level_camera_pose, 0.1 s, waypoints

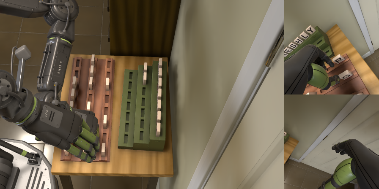R -115 745 368, 0 100 0, 99 0 -13, 96, tips 15 -12 123, 21 106 124, 4 106 125, -13 107 122, -28 104 102. L -112 1145 571, 1 100 1, -100 1 0, 12, tips 15 -27 125, 16 -66 125, 7 -44 74, -10 -41 66, -21 -39 59. Base. Camera 1235, 5 83 55, 100 -6 0
R471686342500600500599500487096t500500500i500500500m500500500r500500500l500500500 L472786393501600501400501500012t500500500i500500500m500500500r500500500l500500500 B500500500

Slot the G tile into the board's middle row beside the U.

L470789391500600501400500500012l500500499 B500501500
